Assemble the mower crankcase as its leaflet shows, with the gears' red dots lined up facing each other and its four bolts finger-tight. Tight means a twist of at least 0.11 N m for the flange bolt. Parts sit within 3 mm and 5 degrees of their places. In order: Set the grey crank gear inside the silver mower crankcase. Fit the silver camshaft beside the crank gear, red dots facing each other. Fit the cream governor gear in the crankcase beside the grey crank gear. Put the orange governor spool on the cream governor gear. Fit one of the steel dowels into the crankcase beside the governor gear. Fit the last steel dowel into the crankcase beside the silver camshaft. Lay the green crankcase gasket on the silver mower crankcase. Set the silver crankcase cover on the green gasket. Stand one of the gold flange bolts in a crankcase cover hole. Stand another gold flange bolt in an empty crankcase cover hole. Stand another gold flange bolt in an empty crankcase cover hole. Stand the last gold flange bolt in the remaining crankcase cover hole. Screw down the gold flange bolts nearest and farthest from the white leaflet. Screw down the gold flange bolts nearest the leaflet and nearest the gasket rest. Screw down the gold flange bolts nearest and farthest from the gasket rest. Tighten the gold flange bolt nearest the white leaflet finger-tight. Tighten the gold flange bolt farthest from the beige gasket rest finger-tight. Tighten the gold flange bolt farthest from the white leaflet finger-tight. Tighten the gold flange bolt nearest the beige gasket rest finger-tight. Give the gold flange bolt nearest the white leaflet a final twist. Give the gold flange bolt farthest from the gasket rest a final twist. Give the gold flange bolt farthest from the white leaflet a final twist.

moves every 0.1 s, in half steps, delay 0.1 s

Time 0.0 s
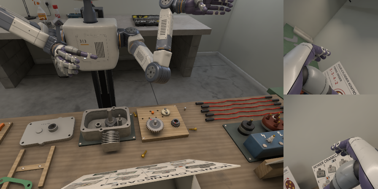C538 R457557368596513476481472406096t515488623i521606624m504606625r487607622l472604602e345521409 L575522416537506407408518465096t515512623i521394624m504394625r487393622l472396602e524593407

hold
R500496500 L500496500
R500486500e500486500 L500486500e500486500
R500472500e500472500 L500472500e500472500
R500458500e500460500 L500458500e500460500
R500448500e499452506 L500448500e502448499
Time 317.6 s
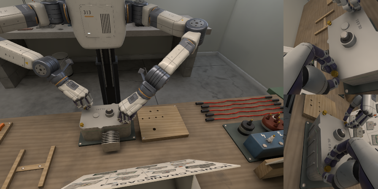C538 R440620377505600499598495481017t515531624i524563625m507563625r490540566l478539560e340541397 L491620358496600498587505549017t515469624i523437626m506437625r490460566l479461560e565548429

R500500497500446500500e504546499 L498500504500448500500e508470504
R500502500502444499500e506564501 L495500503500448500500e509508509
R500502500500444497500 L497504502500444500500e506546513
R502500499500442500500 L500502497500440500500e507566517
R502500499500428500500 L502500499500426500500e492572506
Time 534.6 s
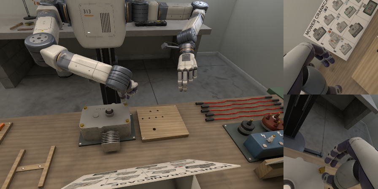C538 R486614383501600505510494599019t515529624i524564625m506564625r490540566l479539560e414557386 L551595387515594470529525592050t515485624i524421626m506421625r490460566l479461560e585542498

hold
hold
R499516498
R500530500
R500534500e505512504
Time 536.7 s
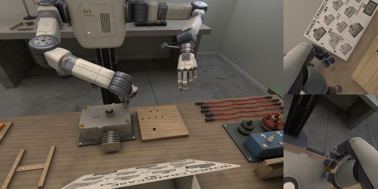C538 R486620383500600504512496599008t515535624i524558626m506558626r490540566l479539560e415560387 L551595387515594470529525592050t515485624i524421626m506421625r490460566l479461560e585542498

R499510498503508500500t501509497i499495498m500496498r500500497
R497510500503510500500t501507498r500500497l501500497
R498508501501518502500r500500497l501500497
R500508503500528500500r500500497
R498508504500556500500r500500497l500500498e432508487
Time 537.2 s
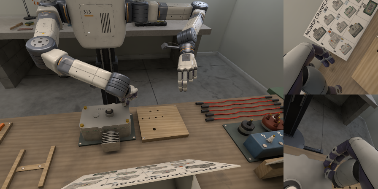C538 R486621383501600505525495597000t516541622i524555624m505555624r490540562l479540556e411561386 L551595387515594470529525592050t515485624i524421626m506421625r490460566l479461560e585542498

R498508504500582500500r500500497l500500498e399506485
R496508505502598499500r500500497l500500498e388500486
R498508504502598499500l501501498
R499508506500594500500r500501498l501501498
R501508504500588500500l500501498e439458494
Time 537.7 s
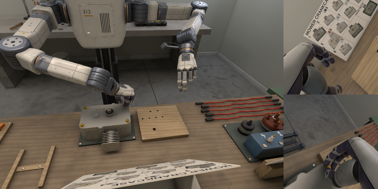C538 R486621383503600502586496552000t516541622i524555625m505555624r491540558l478540553e387559383 L551595387515594470529525592050t515485624i524421626m506421625r490460566l479461560e585542498

R501508504500578497500e463436492
R501508504500570497500r499501499l500501499e481442494
R501508504502562499500e489472498
R502508503503560500500r499501499e491504501
R502508503500562500500r500502499e491530504
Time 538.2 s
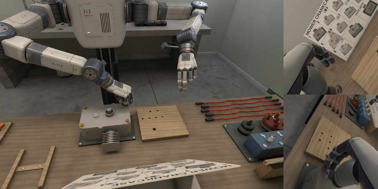C538 R485621384505600500600495494000t516541622i524555624m505555624r490541557l477542551e381549382 L551595387515594470529525592050t515485624i524421626m506421625r490460566l479461560e585542498

R504508502500566500500e499546506
R504508502500574500500
R506508501500586500500
R506508501498596501500
R507508500498600501500e574556512
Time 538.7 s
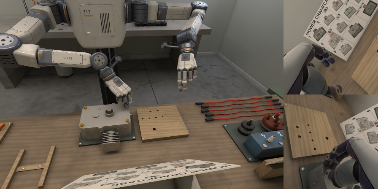C538 R485621384505600497579495439000t516541622i524555625m505555624r490543556l478542551e382559383 L551595387515594470529525592050t515485624i524421626m506421625r490460566l479461560e585542498

R506508498498602501500e588546514
R505508497498602501500e597544520
R505508497500602503500e600546528
R504508495501600502500e597544534
R504506495501586502500e582534533
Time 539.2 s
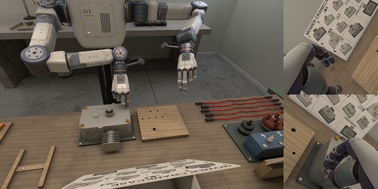C538 R487621385501600495496495400000t515540622i524555624m505555624r490543556l478542551e407573389 L551595387515594470529525592050t515485624i524421626m506421625r490460566l479461560e585542498

R501506494500552503500
R499506496
hold
hold
R498504497
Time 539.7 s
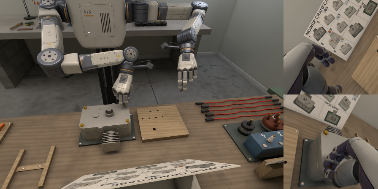C538 R487621385499600495473495404000t516540622i524554624m506554624r490543556l478542551e413575392 L551595387515594470529525592050t515485624i524421626m506421625r490460566l479461560e585542498

R499500496t500501500i499500500m501501500r499500501l501500501
R499498496t499496501i500503501m501504501r500499505l501499504
R499496496t499492502i500507501m501508502r500498508l501498506
R499496498500494500500t499492501i500507501m500507501r500498508
R500498500500482500500i500505500m500506501l500499504
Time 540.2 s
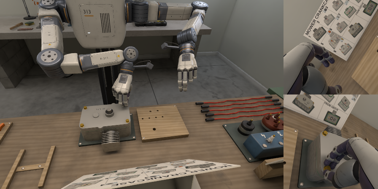C538 R486620384499600495474495403012t515534624i524560625m507561625r490541563l479540557e413575392 L551595387515594470529525592050t515485624i524421626m506421625r490460566l479461560e585542498

R498500501500450500500m500502500r500499503l500499503
R498500501500420500500l500500502e425468470
R496500501500400500500
R496500501502396499500e398456474
R497500500502396499500
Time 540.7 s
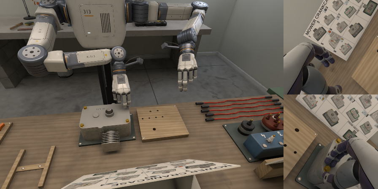C538 R486620384501600495531495405017t515531624i524563625m507563625r490540566l479539559e401570387 L551595387515594470529525592050t515485624i524421626m506421625r490460566l479461560e585542498

R497498500502396499500e409450486
R499498498502394499500
R499500498502398499500e449434490
R498500497500414497500e478420489
R498500497500432497500
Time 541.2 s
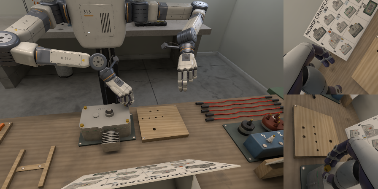C538 R486620384504600498595496470016t515531624i524563625m507563625r490540566l478539559e381552382 L551595387515594470529525592050t515485624i524421626m506421625r490460566l479461560e585542498

R499500496502442499500
R502500496502444499500e510478498
R502500496502444499500
R502500499502444499500e499560506
R502500499502442499500e502586510
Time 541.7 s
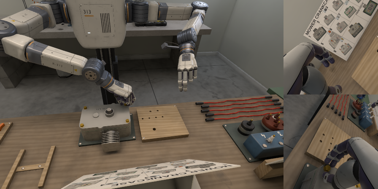C538 R486620384505600501598495519017t515531624i524563625m507563625r490540566l478539559e382550382 L551595387515594470529525592050t515485624i524421626m506421625r490460566l479461560e585542498

R499500498500432500500e522592514
R500500497500414500500
R503500498500402500500
R504500499500396500500
R504500499500394500500e616490512
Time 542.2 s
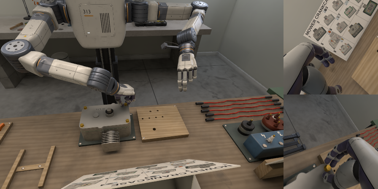C538 R486620383503600505560494580017t515531624i524563625m507563625r490540566l479539559e397564385 L551595387515594470529525592050t515485624i524421626m506421625r490460566l479461560e585542498

R503500498498396501500
R502500499498422501500
R502502499498460501500
R499506498
R498510497
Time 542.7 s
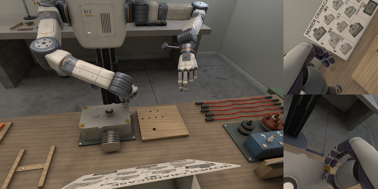C538 R487620383501600506509494599017t515531624i524563625m507563625r490540566l478539559e415562388 L551595387515594470529525592050t515485624i524421626m506421625r490460566l479461560e585542498

R499510498
R500510500
hold
Rt500500501
hold
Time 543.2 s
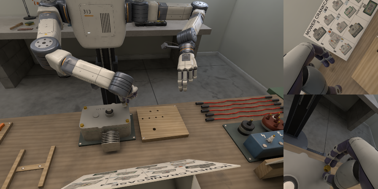C538 R486620383501600505510495599017t515531624i524563625m507563625r490540566l478539559e415562388 L551595387515594470529525592050t515485624i524421626m506421625r490460566l479461560e585542498

hold
hold
hold
Rt500506500i500496500m500495500
R500512500501502502500
Ri500496500m500495500
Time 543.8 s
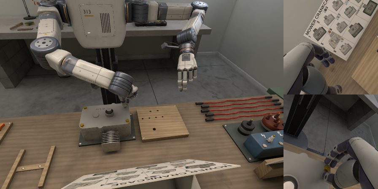C538 R486620383501600505510495599011t515534625i524560625m507560626r490540566l478539559e415562388 L551595387515594470529525592050t515485624i524421626m506421625r490460566l479461560e585542498

R498512501501504502500t501503499i500499500m500498499
R497512500500504500500t501507498i499497499m500496498r500501498l501500499
R497512500500506500500t501509497i499496499m500496498r500500497l501500497
R497510500500508500500r500500497
R498510501501510502500r500500497
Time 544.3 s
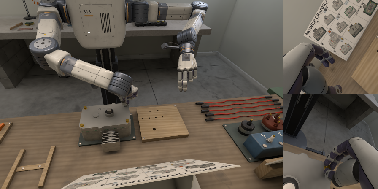C538 R486621383501600505514495599001t515540623i523556625m506556624r490540564l479539557e414562387 L551595387515594470529525592050t515485624i524421626m506421625r490460566l479461560e585542498

R500510503501518502500r500500497l501500498
R500508503500530500500r500500497l501501498e464502491
R498510504500556500500r500500497l500501498
R498510504500582500500r500500497l500500498
R496510505500596500500m500499500l500500498e390510489
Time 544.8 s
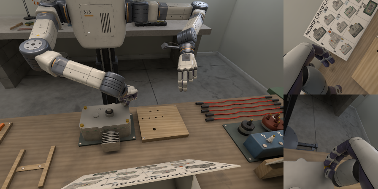C538 R486621383502600504549495587000t516541622i524556625m506555624r491540559l478540554e401563385 L551595387515594470529525592050t515485624i524421626m506421625r490460566l479461560e585542498

R499508506500600500500r499501498l500501498e395498493
R499510506500596500500l500501498e412486496
R501510504500588500500e437462493
R501510504502578499500r500501499l500501499e455448492
R502510503500568497500e477442492
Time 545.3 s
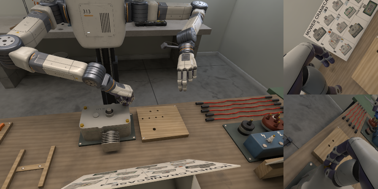C538 R485621383504600501596496526000t516541623i524557625m506555624r490541557l477541552e382556383 L551595387515594470529525592050t515485624i524421626m506421625r490460566l479461560e585542498

R502510503499562498500r500501499e495448493
R503510505500560500500r500501499
R503510505501564502500
R505510504502568499500r500501499
R504510502500574500500
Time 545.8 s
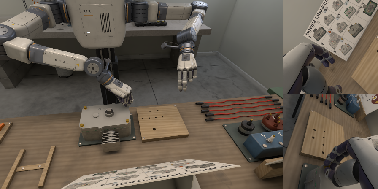C538 R485621384504600499597496477000t516541622i524557625m506555624r490542556l477542551e381550382 L551595387515594470529525592050t515485624i524421626m506421625r490460566l479461560e585542498

R506510501500584500500
R507510500500596500500e551564510
R507510500500600500500e571554511
R506508498498602501500e588548514
R506508498498602501500e597546520
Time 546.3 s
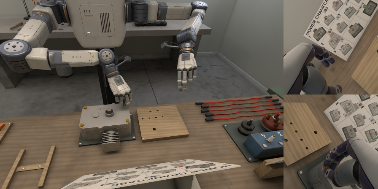C538 R486621385503600496546495412000t516541622i524556625m506554624r490543556l477542551e393567385 L551595387515594470529525592050t515485624i524421626m506421625r490460566l479461560e585542498

R507508495498602501500t500496501i500501500m500502501r500497510l502497508e600546528
R505508494498602501500t500501500i500499500m500499500r500498509l502497507e597544534
R504508495498588501500t500504499i499497499r499499504l501499503e583536535
R500508497500552503500m500498499r500500497l501501498
Rr500500497
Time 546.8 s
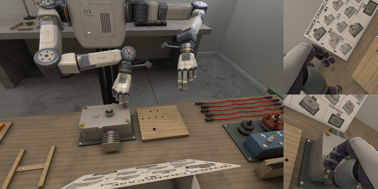C538 R487621385499600495475495403000t515540623i523555624m506554624r490540562l478540556e413575392 L551595387515594470529525592050t515485624i524421626m506421625r490460566l479461560e585542498

Rr500500497l501501498
R498508497500500500500r500500497l500500498
R499508496l500500498
R499506496t500502500i500499500m501500500r500500499l500500499
R501502494t500497501i500503501m501504501r500500504l501499503
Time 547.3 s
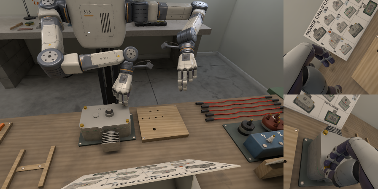C538 R487621385499600495473495404000t515540623i523556625m505554624r491540558l478540553e413576392 L551595387515594470529525592050t515485624i524421626m506421625r490460566l479461560e585542498

R501500494t500492501i500506501m501508501r499500507l501499505
R499496496t500492501i500506501m500508501r499500507l501499506
R500496497500496500500i500505500m500506501
R500496500500488500500i500502500
R500498500500462500500
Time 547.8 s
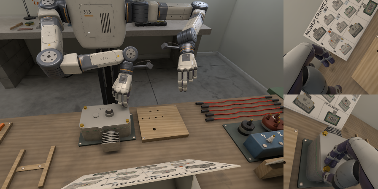C538 R487620384498600495477495403017t515531625i524563625m506563625r490540566l479539560e412575391 L551595386515594470529525592050t515485624i524421626m506421625r490460566l479461560e585542498

R498500501499428498500e433470471
R497500500500404500500
R494500499502396499500
R496500498502396499500e399456478
R497500500502396499500
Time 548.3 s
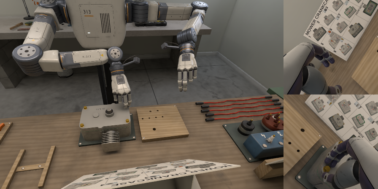C538 R486620384502600495542495410017t515531625i524563625m506563625r490540566l479539560e397569386 L551595387515594470529525592050t515485624i524421626m506421625r490460566l479461560e585542498

R498498501502396499500e422446489
R497500500502396499500
R499500496500408497500e470424489
R498500494500426497500
R499502496502438499500
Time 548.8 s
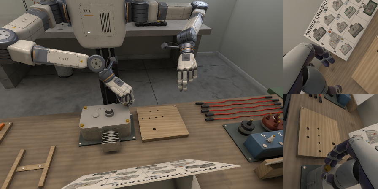C538 R486620384504600499597496478017t516530625i524563625m506563625r490540566l479539560e381550382 L551595387515594470529525592050t515485624i524421626m506421625r490460566l479461560e585542498

R501502494502442499500
R502500496502444499500t499500500
R502500496502444499500e501548504
R502500499502444499500e501580509
R499502498499436498500e516592513
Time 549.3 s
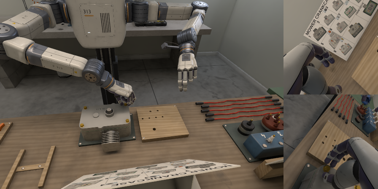C538 R486620384504600502596495526017t515531625i524563625m506563625r490540566l479539560e382554382 L551595387515594470529525592050t515485624i524421626m506421625r490460566l479461560e585542498

R500502497499418498500
R502502499500402500500
R504500499500396500500
R504500499500394500500
R503502498498396501500e624484516
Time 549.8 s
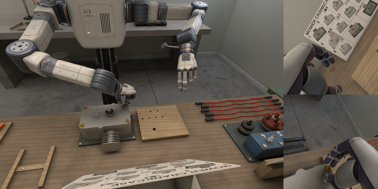C538 R486620383503600505548494588017t515531624i524563625m506563625r490540566l479539560e401564385 L551595387515594470529525592050t515485624i524421626m506421625r490460566l479461560e585542498

R502502499498412501500
R502502499498452501500
R502506499
R499510498
R499512498
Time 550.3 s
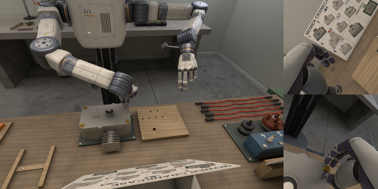C538 R486620383501600505510494599017t515531624i524563625m506563625r490540566l479539560e415562388 L551595387515594470529525592050t515485624i524421626m506421625r490460566l479461560e585542498

R499512498
hold
hold
R500512500501500502500
hold
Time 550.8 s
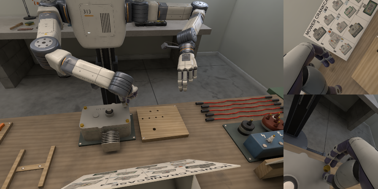C538 R486620383501600505510495599017t515531624i524563625m506563625r490540566l479539560e415562388 L551595387515594470529525592050t515485624i524421626m506421625r490460566l479461560e585542498

hold
hold
hold
hold
Rt500503500i500496500m500496500
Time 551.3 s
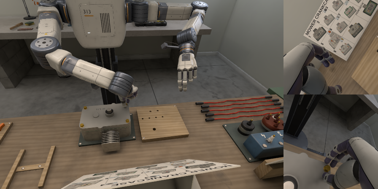C538 R486620383501600505509495599017t515530624i524563625m506563625r490540566l479539560e415562388 L551595387515594470529525592050t515485624i524421626m506421625r490460566l479461560e585542498

R498512501500502500500t500505500i500495500m500495500
Ri500495500m500495500
R500512500501504502500t501501500i500499500m500499500
R499512498501504502500t501505499i499497499m500497499r500501498l500500499
R497512500501506502500t501508498i499495499m500495498r500500497l501500497
